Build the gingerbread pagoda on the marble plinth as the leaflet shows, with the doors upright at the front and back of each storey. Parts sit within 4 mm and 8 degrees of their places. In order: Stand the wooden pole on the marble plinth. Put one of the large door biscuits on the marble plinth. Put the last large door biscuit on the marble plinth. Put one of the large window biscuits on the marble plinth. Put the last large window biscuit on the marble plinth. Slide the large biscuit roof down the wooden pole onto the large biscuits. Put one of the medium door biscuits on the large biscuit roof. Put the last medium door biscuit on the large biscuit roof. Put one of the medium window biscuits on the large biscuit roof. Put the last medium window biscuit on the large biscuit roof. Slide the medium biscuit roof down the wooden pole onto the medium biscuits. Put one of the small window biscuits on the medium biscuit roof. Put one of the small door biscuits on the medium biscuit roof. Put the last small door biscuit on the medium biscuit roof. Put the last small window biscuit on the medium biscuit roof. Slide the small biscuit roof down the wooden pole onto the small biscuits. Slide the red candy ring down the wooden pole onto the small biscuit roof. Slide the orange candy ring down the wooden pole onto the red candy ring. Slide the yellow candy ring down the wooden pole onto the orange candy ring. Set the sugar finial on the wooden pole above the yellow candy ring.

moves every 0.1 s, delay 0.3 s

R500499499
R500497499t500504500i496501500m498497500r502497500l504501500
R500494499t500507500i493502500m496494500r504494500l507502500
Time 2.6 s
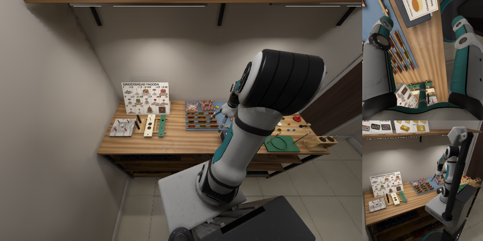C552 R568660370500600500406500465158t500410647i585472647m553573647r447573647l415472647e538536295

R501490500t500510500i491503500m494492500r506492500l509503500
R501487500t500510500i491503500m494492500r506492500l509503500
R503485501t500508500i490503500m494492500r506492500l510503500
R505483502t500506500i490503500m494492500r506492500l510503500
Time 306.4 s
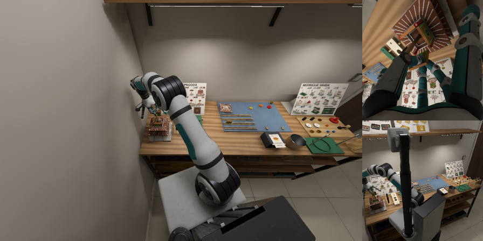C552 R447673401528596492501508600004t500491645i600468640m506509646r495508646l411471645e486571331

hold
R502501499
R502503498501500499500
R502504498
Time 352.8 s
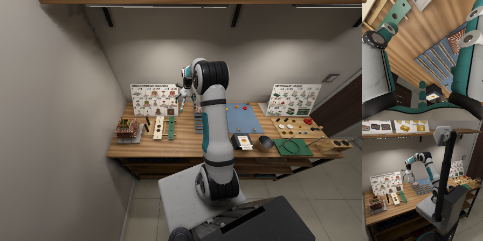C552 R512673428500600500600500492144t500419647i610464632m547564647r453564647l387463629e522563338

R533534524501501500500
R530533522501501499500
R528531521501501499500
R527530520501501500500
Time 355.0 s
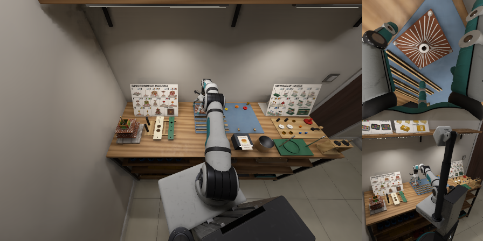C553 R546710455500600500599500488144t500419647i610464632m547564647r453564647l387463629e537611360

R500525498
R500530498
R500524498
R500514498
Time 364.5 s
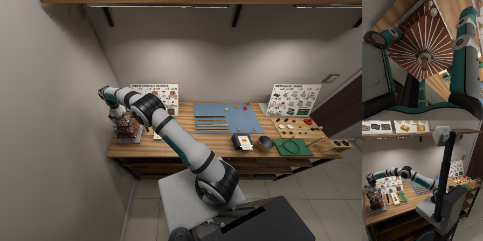C552 R391678385500600500600500501123t500428647i597468642m541555647r459555647l411471645e468584323

R501500500
R500500500
R499500500
hold
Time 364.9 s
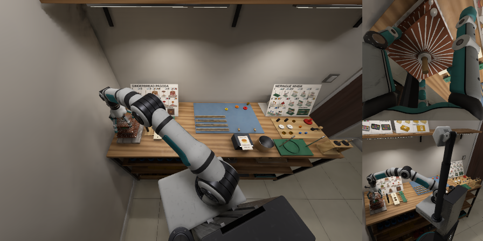C552 R391679385500600500600500501123t500428647i597468642m541555647r459555647l411471645e467584323

hold
hold
R501501499
R501504500500500499500
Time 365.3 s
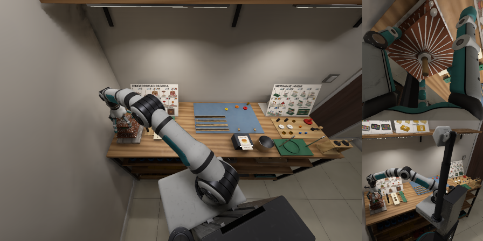C552 R391680385500600500600500501123t500428647i597468642m541555647r459555647l411471645e467585323

R502505499
R503504499
hold
R502499499
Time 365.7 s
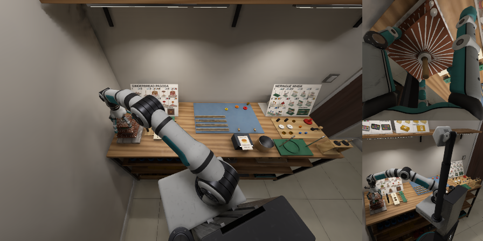C552 R390681385501600500600499501123t500428647i598468642m541555647r459555647l411471645e466587324

hold
hold
Rt500508500i501500499m499493500r501494500
R502499500t500499500i501500500m500500501r500500501
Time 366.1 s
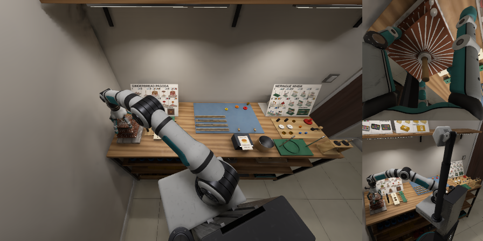C552 R391682385501600500600499501123t500428647i598468642m541555647r459555647l411471645e466587324

Rm500501500r500501500
Ri501499499m501501500r499501500
Rt500500501
Ri501500500m502501500r499501500l498499499
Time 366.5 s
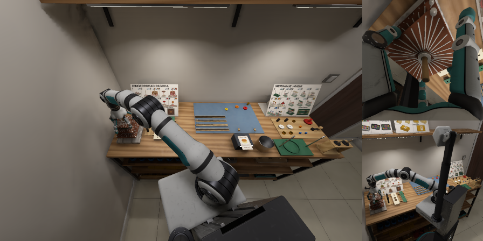C552 R391682385501600500600499501126t500426647i597468642m541556647r458556647l411471645e466587324

Rt500495501i501500499m504504500r497504500l497499499
Rt500490500i508498494m506509500r494509500l489496494
Rt500492499i510497493l487496492
Rm503506499l487496492
Rt500500499i505498496r499502499l489496492
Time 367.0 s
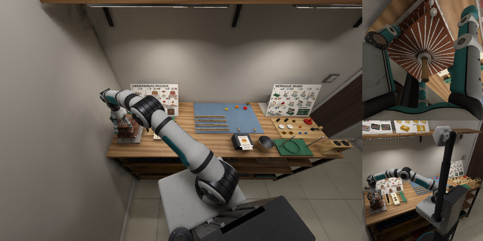C552 R391683385501600500600499501133t500422648i597468642m544558647r456559647l408470644e466587324

Rt500502500i507498494l491497493
Ri506498494l494498494
Rr500501500
Ri503499497
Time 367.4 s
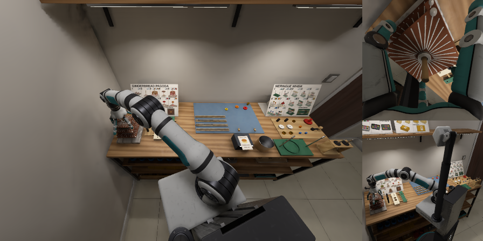C552 R391683385501600500600499501147t500416647i606465635m547565647r452565647l394466635e466587324

R501490499t500504500m498497500r503497500
R501475499t500507500m496494500r505494500
R502465499500495501500t500510500m494492500r506492500
R504464500500487501500t500509500m493491500r506491500
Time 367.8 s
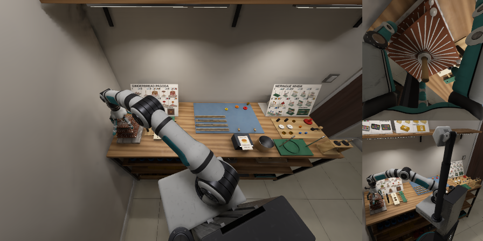C552 R391682385501600500600499501147t500418647i612463629m548566646r452566647l391465633e467587324

R510466503500480500500t500507500m493491500r506491500
R519467508500474500500t500505500m493491500r507491500
R528473514500471500500t500505500m493491500r507491500
R535481518500471500500t500507500m493490500r507491500
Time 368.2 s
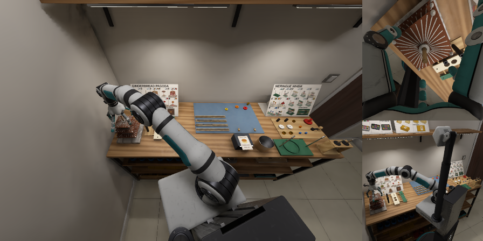C552 R391669385500600501599500513124t500429647i613463629m541556646r459556647l392465633e469580322

R539491520500471500500t500508500m493490500r507490500
R541499522501470500500t500508500m493490500r507490500
R542505523501470499500t500508500m493491500r507490500
R542509524501470499500t500508500m493491500r507490500
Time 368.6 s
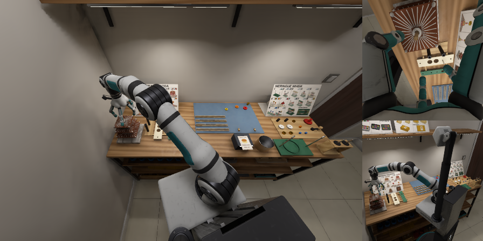C552 R403659392499600501585500552100t500437647i613463629m532545646r467545647l392465633e477571324

R541514524500471499500t500509500m493490500r507490500
R540517524500471500500t500510500m494490500r507491500
R539519523501471500500t500511500m494490500r507491500
R537519522501472499500t500511500m497496500r503496500
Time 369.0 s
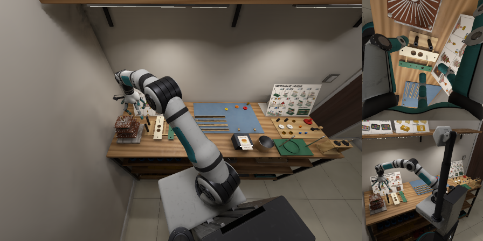C552 R420662402499600501554499584075t500447647i613463629m524534646r476534647l392465633e485568328

R535519520501473499500t500511500m497496500r503496500
R533519519501474500500t500511500
R530517517500477500500t500502500m499499500
R525514515500481499500t500504498i498501502m497496498r503495498l497499497
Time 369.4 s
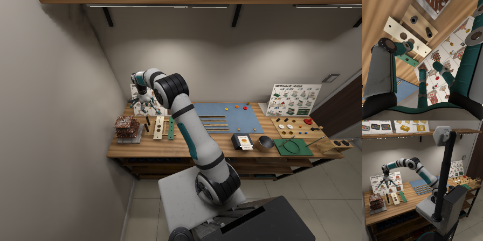C552 R436671412500600502515499599051t500461647i613463629m518525647r482525647l392465633e490570333

R517510510501487499500t500502500i500500501m499499500r500499500l495498496
R508504504501494500500t500502500r500499500
Rt500505499i498501502m498497499r502497499l497499497
Rt500510495i495502504m495493496r505493496l504501503
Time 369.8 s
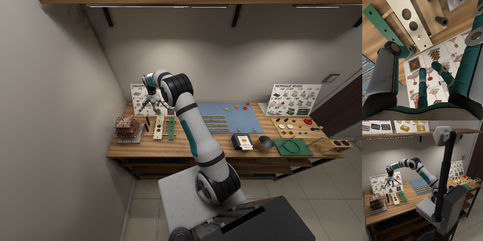C552 R447678419500600501484499599041t500468646i612464630m516522646r485521646l392465633e493573337

Rt500502500i501500499m501501500r499502500l499500499
hold
Ri502499498
R502499499i504499496 B499496500
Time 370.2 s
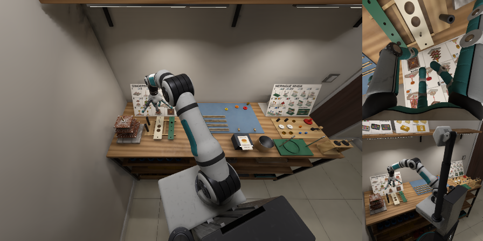C552 R448679420499600502481498598030t500476644i608465634m513518644r487517644l390464632e494573337

B496489500
Ri504499496 B493481500
B491474500
B488467500
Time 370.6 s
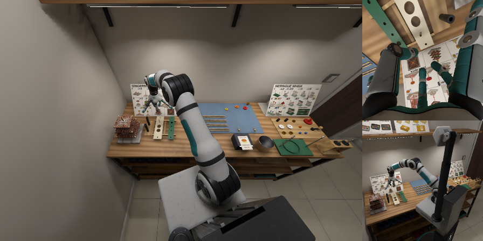C552 R448679420500600502481498598040t500472646i608465633m516522646r484522646l388464629e496573337

B486460500
Ri506498494 B484454500
B482449500
B480445500
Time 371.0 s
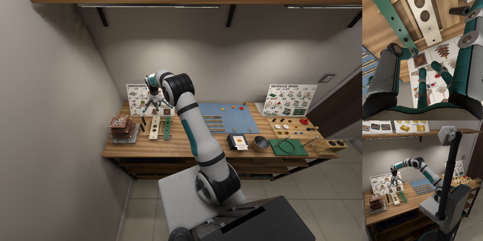C552 R449679420499600502481498598040t500472646i608465633m516522646r484523646l388464629e497573337

Ri504498496 B479441499
B478438499
B478436500
B478436500
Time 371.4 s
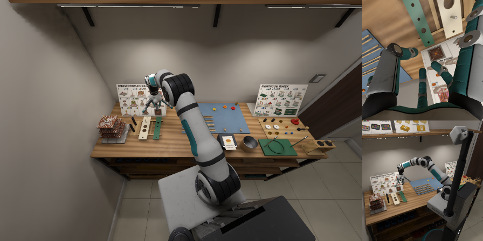C552 R448679420499600502481498598040t500472646i610465632m516522646r484523646l388464629e498573337

B477436500
B477437500
B479439500
B480443499
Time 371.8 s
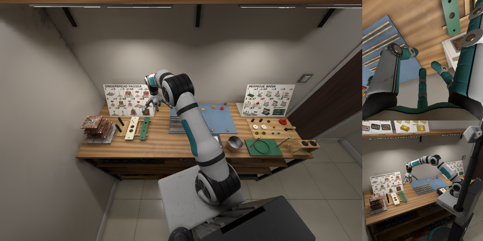C552 R448679420499600502481498598040t500472646i612464630m516522646r484523646l388464629e494573337

B481447500
B483451500
B485456500
B487463500
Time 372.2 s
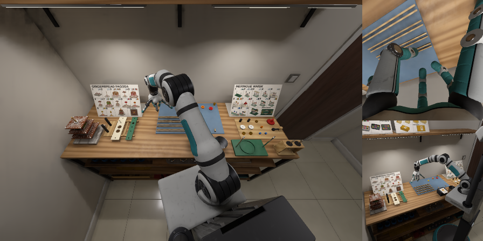C553 R448679420499600502481498598040t500472646i612464630m516522646r484523646l388464629e496573337

B489470500
B492477500
B495485500
B497493500
